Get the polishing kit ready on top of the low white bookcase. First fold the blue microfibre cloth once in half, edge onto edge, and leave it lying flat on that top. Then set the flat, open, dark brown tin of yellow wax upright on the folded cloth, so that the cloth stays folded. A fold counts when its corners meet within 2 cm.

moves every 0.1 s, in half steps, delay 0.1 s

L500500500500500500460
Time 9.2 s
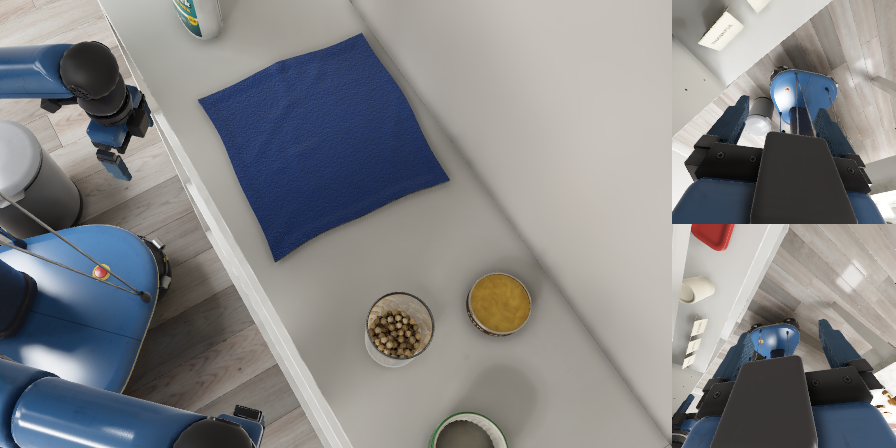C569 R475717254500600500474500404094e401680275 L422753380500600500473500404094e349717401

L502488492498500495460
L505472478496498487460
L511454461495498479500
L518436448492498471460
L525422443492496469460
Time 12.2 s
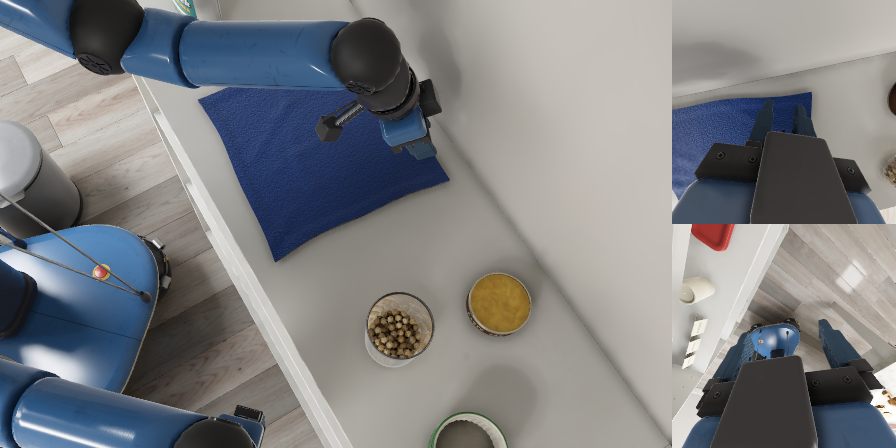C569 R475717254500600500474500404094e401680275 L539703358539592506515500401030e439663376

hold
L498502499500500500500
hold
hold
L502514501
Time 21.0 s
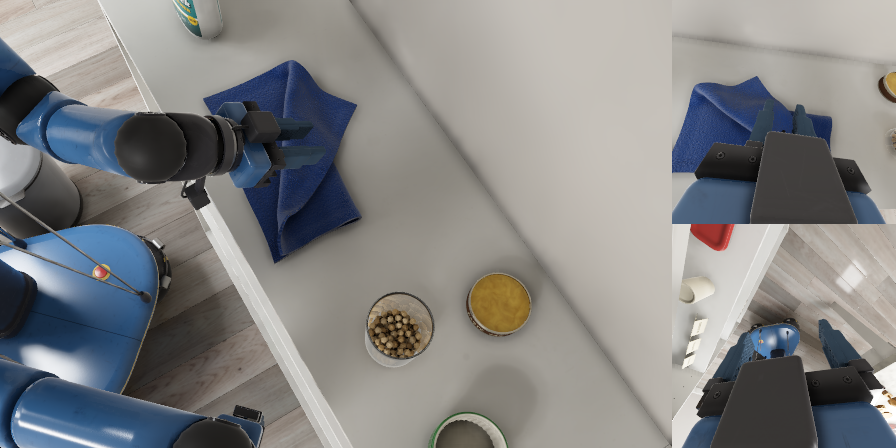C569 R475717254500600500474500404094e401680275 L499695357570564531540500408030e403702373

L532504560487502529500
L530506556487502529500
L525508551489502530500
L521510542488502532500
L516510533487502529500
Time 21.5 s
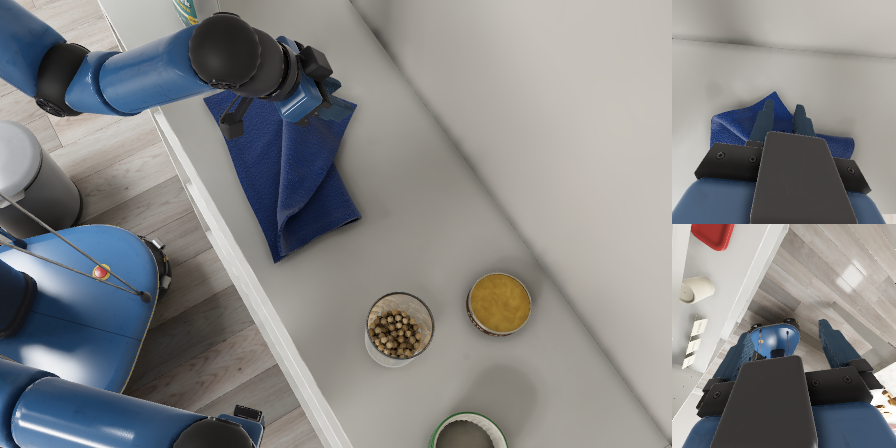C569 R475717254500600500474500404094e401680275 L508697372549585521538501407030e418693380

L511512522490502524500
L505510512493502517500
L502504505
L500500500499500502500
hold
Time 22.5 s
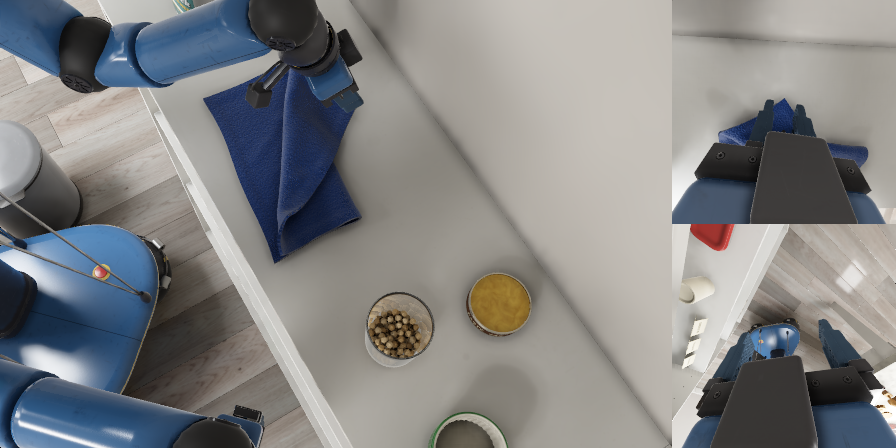C569 R475717254500600500474500404094e401680275 L510705377534593514536501407030e422690384

L498530499
L498518499
hold
hold
L500504500
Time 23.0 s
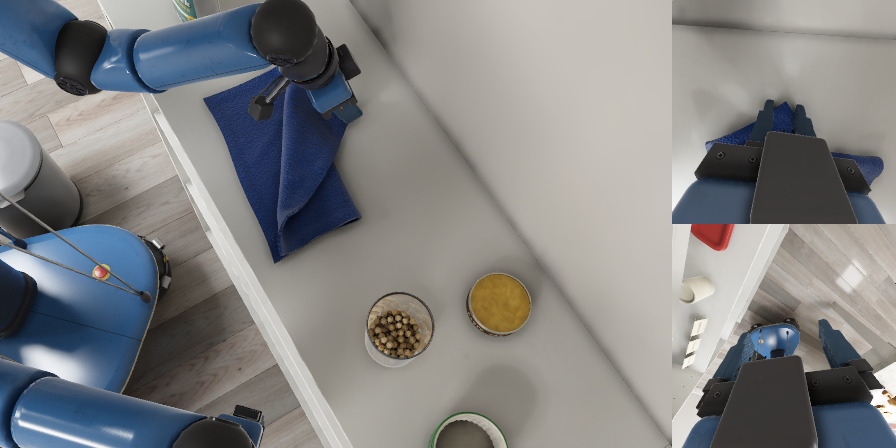C569 R475717254500600500474500404094e401680275 L510711377535593514536500407030e420692384

hold
hold
L500504500500502500500
L500506500500502500496
hold
hold
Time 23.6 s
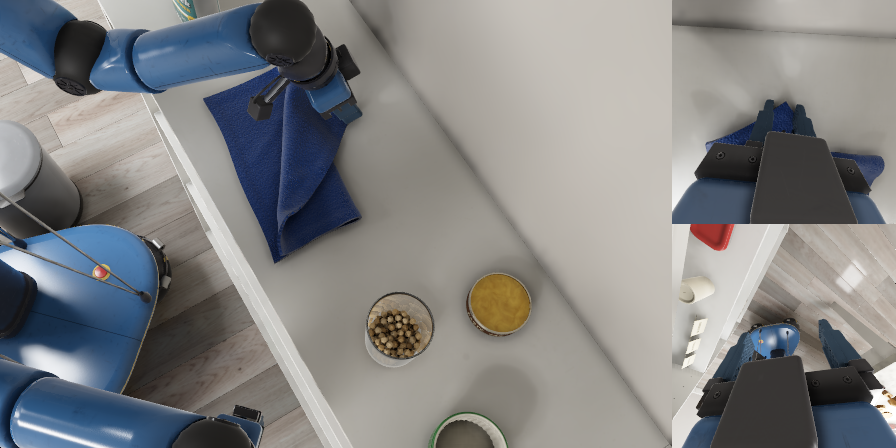C569 R475717254500600500474500404094e401680275 L510711376535593513536500407026e420692384

L500506500500500500496
L500508500
L500508500501500503496
hold
L502508501500500500496
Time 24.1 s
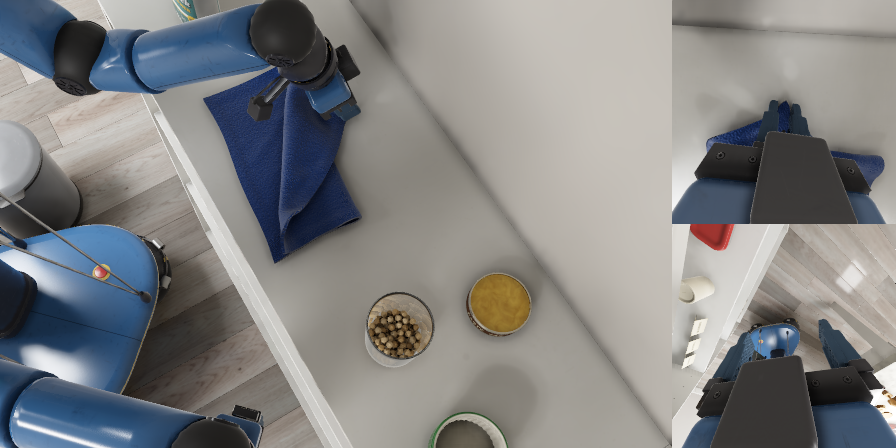C569 R475717254500600500474500404094e401680275 L510711376535593514536500407014e420692384

hold
L499508502499500502496
hold
L500508500502500501497
hold
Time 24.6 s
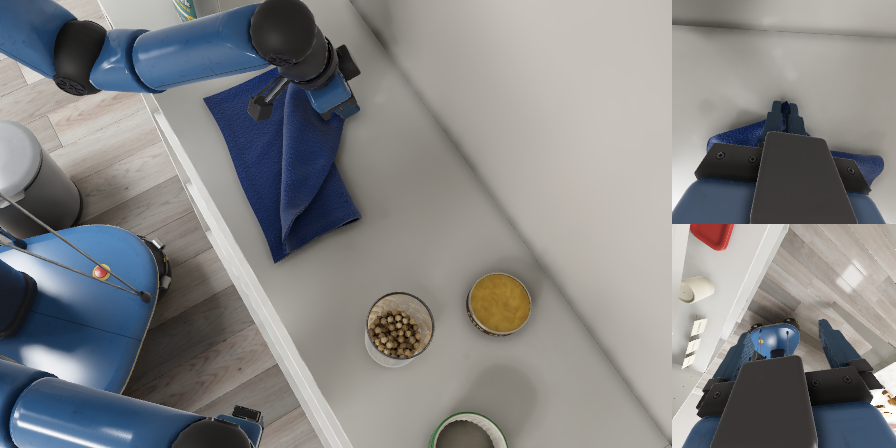C569 R475717254500600500474500404094e401680275 L510711376535593514536500407006e420692384

L500508500499500502497
hold
hold
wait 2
L499508502500500500506
L496500500502500496500
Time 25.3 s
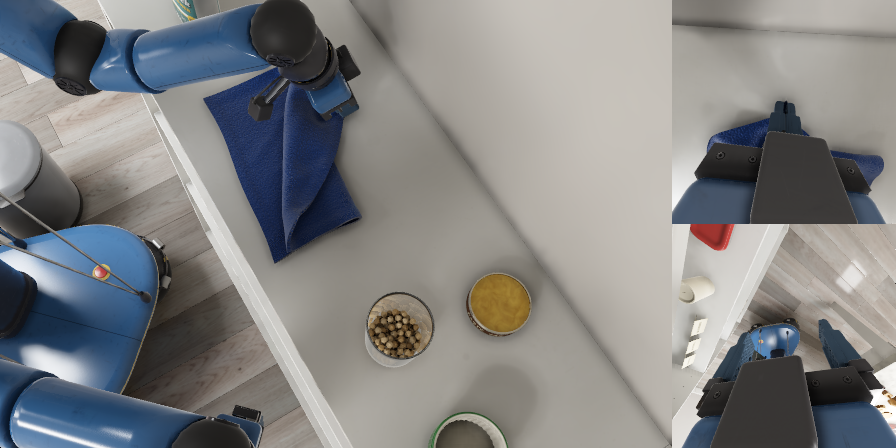C569 R475717254500600500474500404094e401680275 L510711376536592513536500407004e420692384

L490488497506500489500
L483474493508500480500
L475460492512500472500
L469458491513500471500
L466462491511500470500
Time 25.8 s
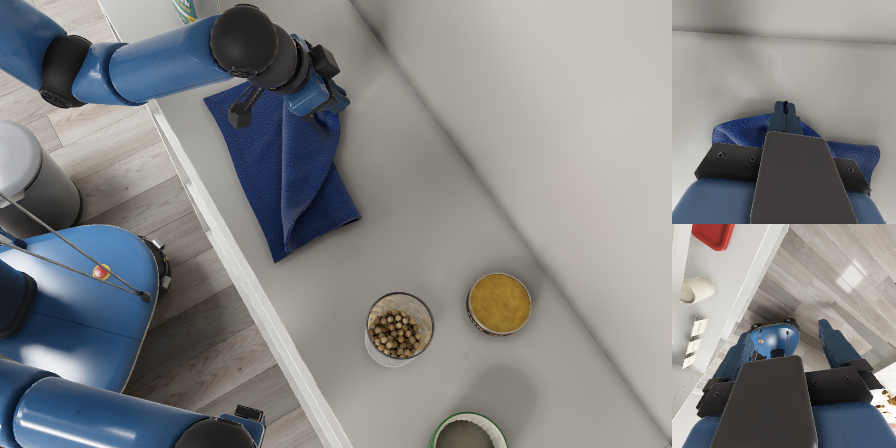C569 R475717254500600500474500404094e401680275 L505704375553582520535500406004e411700382

L463472492512500468500
L461480493512500468500
L461486493511500470500
L458490494511502470500
L455494495512500468500
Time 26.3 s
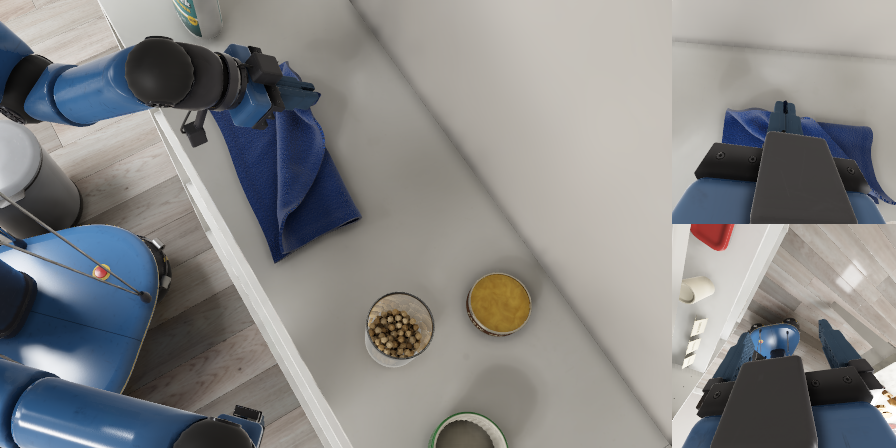C569 R475717254500600500474500404094e401680275 L494698373575560527535500406004e392710383

L454496497512500468500
L453498500511500470500
L452502502511500470500
L453506505512500468500
L453510507512500468500
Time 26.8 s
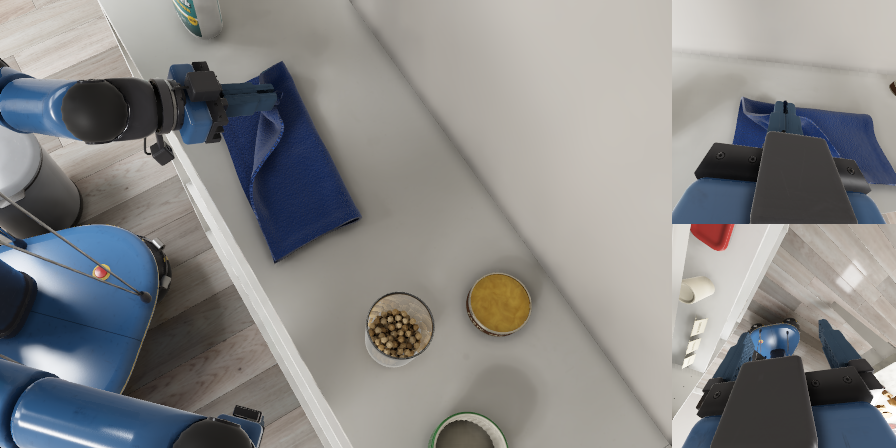C569 R475717254500600500474500404094e401680275 L481698373589532533535500406004e369717391

L456514511511502470500
L460516513511502470500
L466518514509500473500
L476516512508500480500
L486510509505500487500
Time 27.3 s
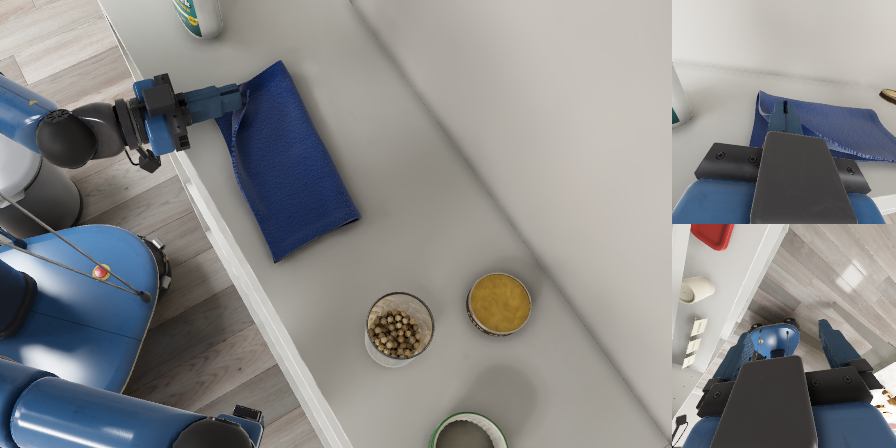C569 R475717254500600500474500404094e401680275 L471702376594505534534500406004e353718402

hold
L500502500501500498500
L500500500
hold
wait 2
L500500500500500500526
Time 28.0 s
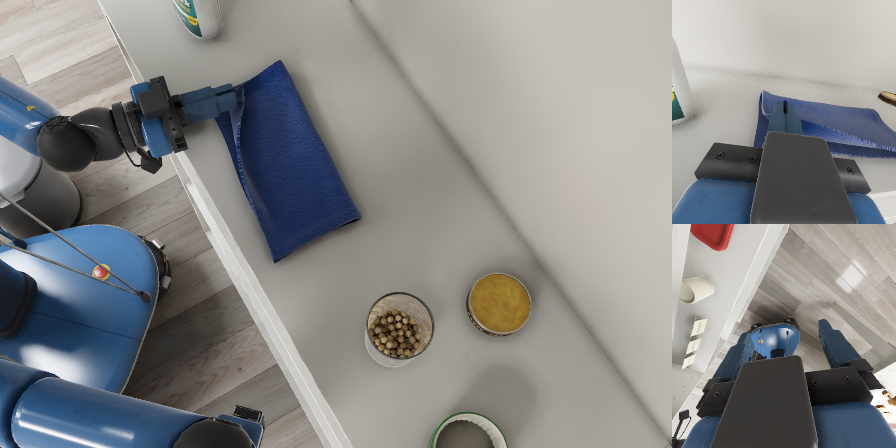C569 R475717254500600500474500404094e401680275 L470703376594502534534500406004e352717403

hold
hold
hold
hold
hold
hold
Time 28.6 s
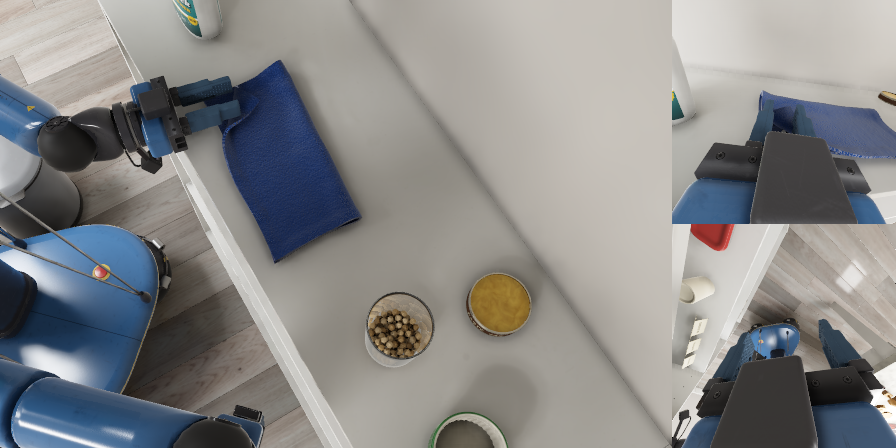C569 R475717254500600500474500404094e401680275 L470703376594502534534500406030e352717403

hold
L490498497
L475494492
L462482487
L452468484
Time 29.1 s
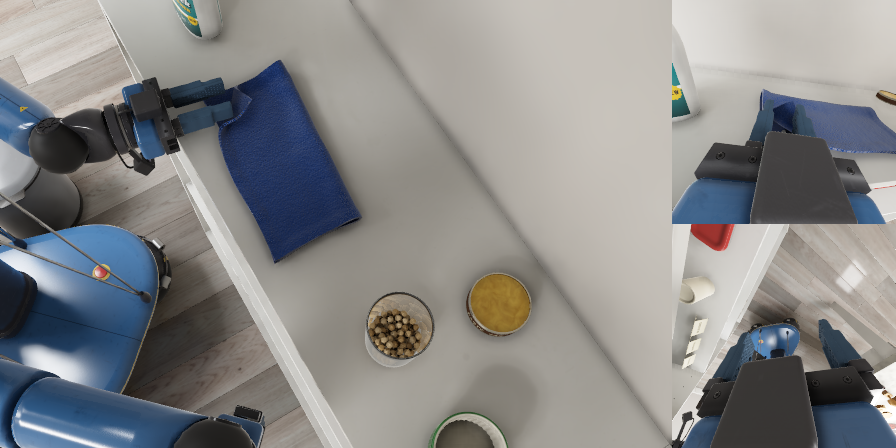C569 R475717254500600500474500404094e401680275 L466701375594502533533500406030e350717405

L461470489
L482486495
hold
L501500498
hold
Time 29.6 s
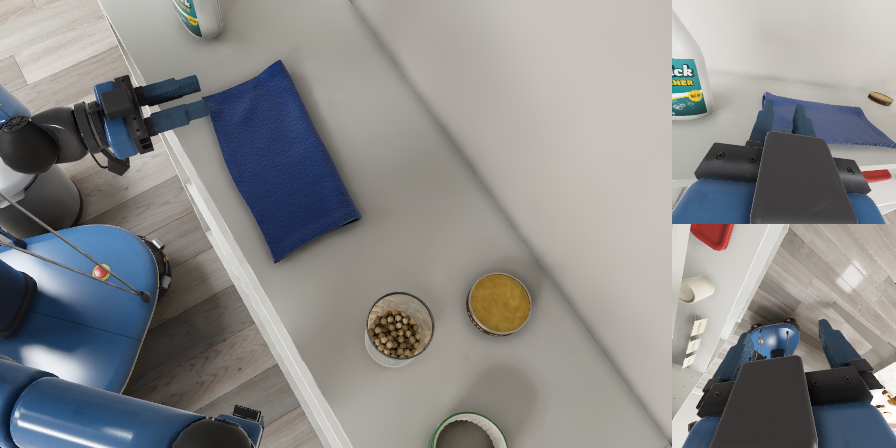C569 R475717254500600500474500404094e401680275 L460698373594502533533500406030e349717407

L500500500
L505494496495502497540
L515482485484506492540
L529472475472512485540
L541464465461516480540
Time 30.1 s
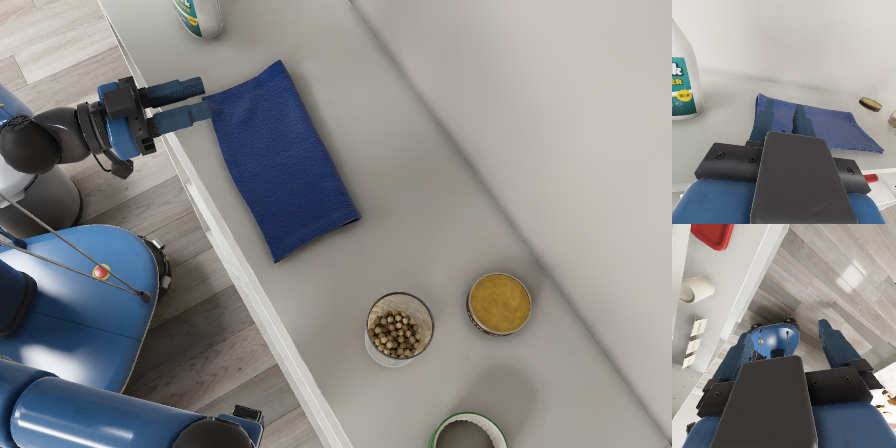C569 R475717254500600500474500404094e401680275 L464694370596500529528487405030e351717404

L549458458455516479540
L552456457451516481540
L553458458448516482537
L554460456447516484500
L556460457446516487500
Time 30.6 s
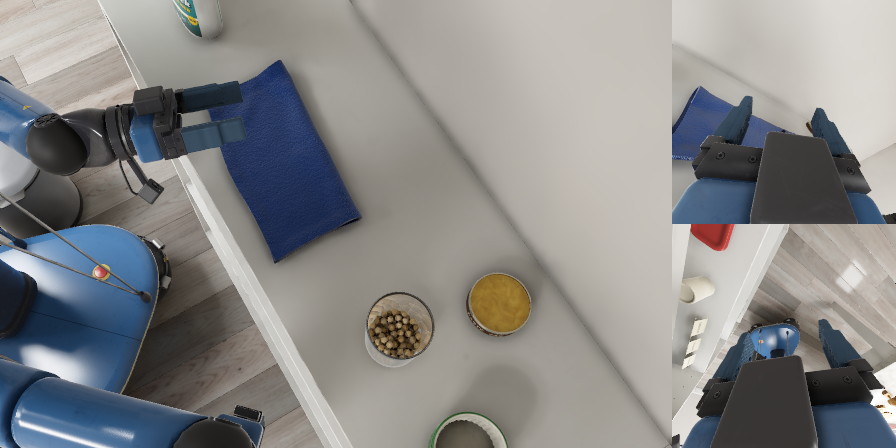C569 R475717254500600500474500404094e401680275 L479683358598493516509440420094e363718394

L558462458446514490500
L561466457447514493500
L561468457445512496500
L562468458444512500500
L562468458445512501500
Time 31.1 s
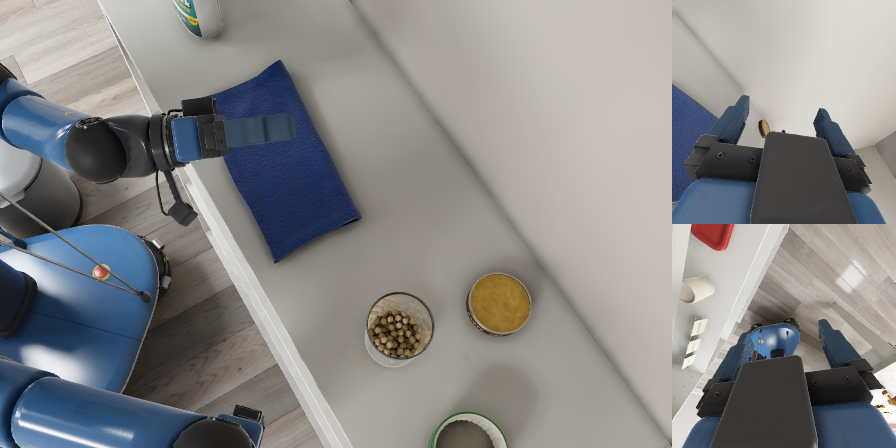C569 R475717254500600500474500404094e401680275 L496673346599494508498408462094e380714382

L562470458446510504500
L565472457444510507500
L565472457445512510500
L565474457446512513500
L565476457447510515500
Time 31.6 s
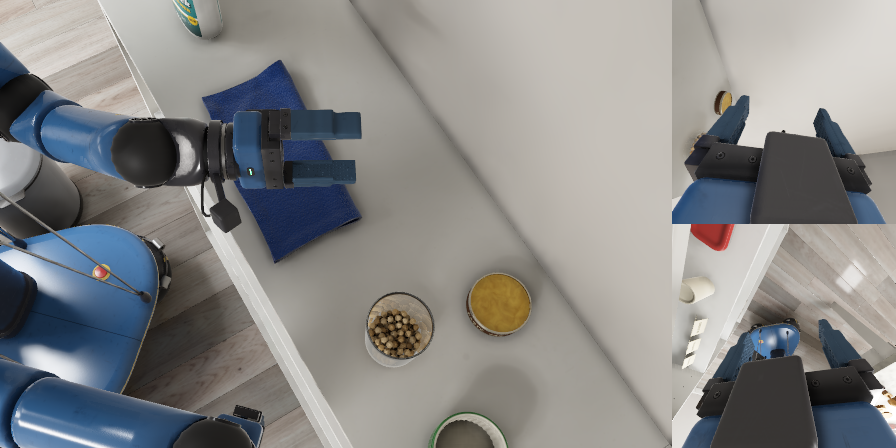C569 R475717254500600500474500404094e401680275 L514665334600504499504401514094e398704372

L565476457448510518500
L563478456448510518500
L563478456449510521500
L563478456450510523500
L564478455450510526500
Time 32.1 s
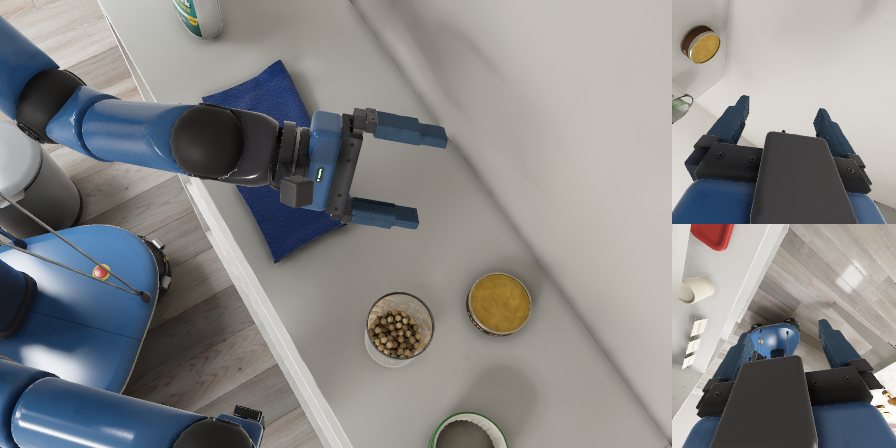C569 R475717254500600500474500404094e401680275 L534658320596520483526426563094e416689365

L562480455452512527500
L560480454452512527500
L559480456453510530500
L555480459456510529500
L547480461461510527500
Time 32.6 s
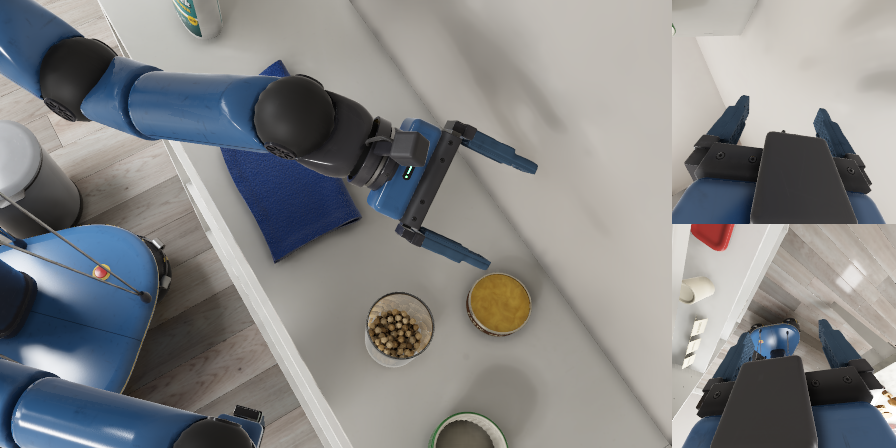C569 R475717254500600500474500404094e401680275 L550653308588532464546466582094e432666362

L540484467466510525500
L534486470471508521500
L528488476477506518500
L518492482484506514500
L510496489491504509500
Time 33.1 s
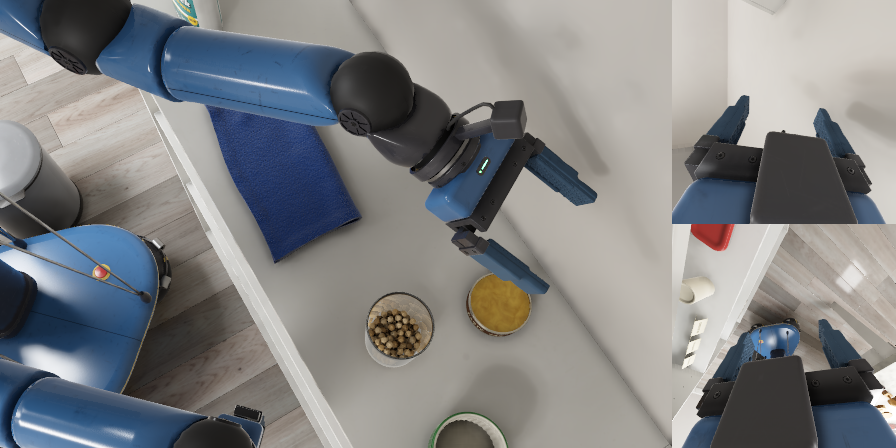C569 R475717254500600500474500404094e401680275 L559649301578537450555497584094e441642362

L505498496495502504500
L501498498
hold
hold
hold
R500504500 L500506500
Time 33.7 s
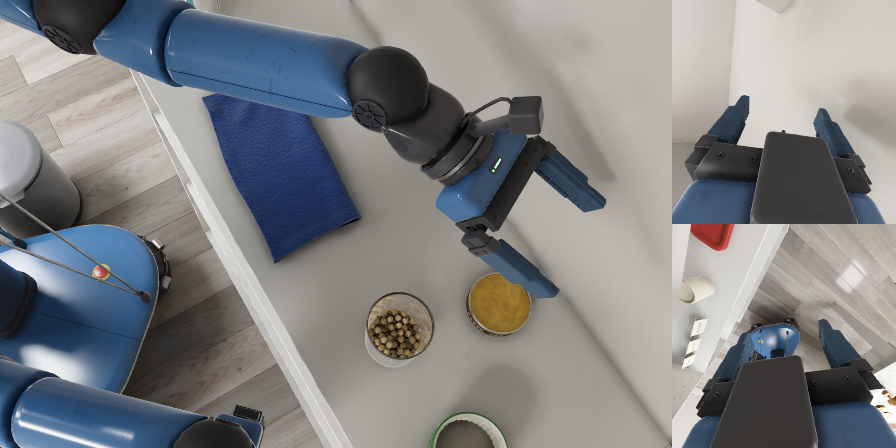C569 R475717254500600500474500404094e401680275 L559649300577537448556500583094e441637362

R500514500e500516500 L500516500e500516500
R499528502e500530500 L499526502e500532500
R500536500e500538500 L500538500e500540500
R500544500e500542500 L500544500e500542500
R500550500e497544501 L500550500e500548500
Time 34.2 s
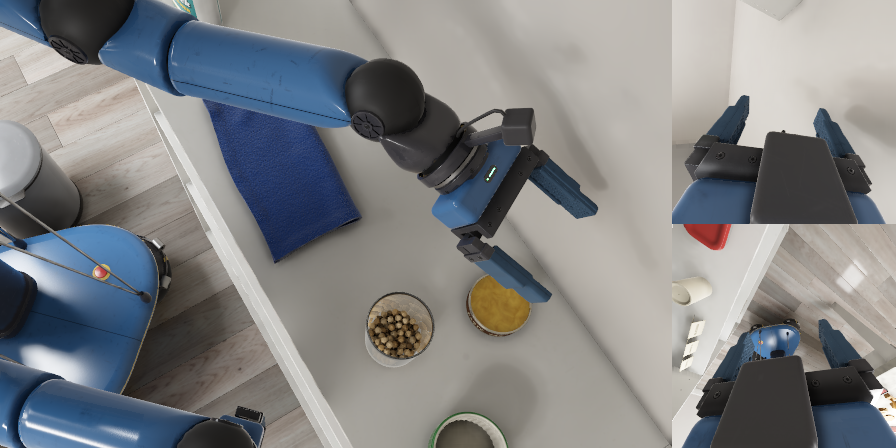C569 R475724254500600500474500404094e401688275 L559656300577537448556500583094e441645362

R500548500e497544501 L500546500e500546500
R500544500e500544500 L498544499e500544500
R497542501e500544500 L497542501e500544500
R497540501e500542500 L497540501e500542500
R500536500e500538500 L499536502e500538500
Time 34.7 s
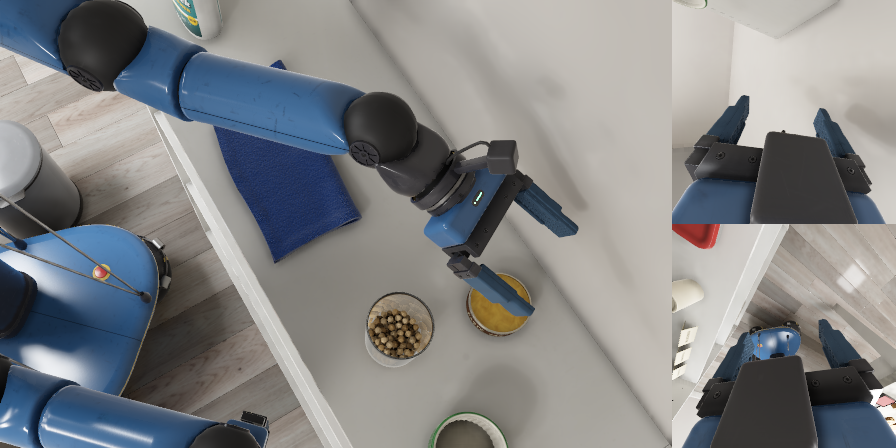C569 R475739254500600500474500404094e401701275 L559670300577537448556500583094e441658362

R500538500e500538500 L500538500e500538500
R500536500e500538500 L500536500e500536500
R500538500e500538500 L500536500e500538500
R500538500e500540500 L500538500e500540500
R500538500e500542500 L498540499e500542500
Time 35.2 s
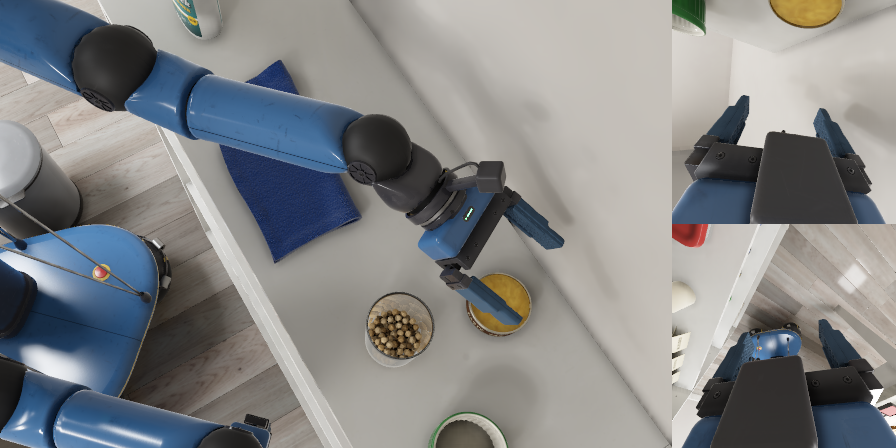C569 R475750254500600500474500404094e401711275 L559681300577537448556500583094e441669362

R500540500e500542500 L498540499e500544500
R499540502e500542500 L499540502e500542500
R497540501e500542500 L499540502e500540500
R500540500e500540500 L500538500e500540500
R500536500e500540500 L498536499e500540500
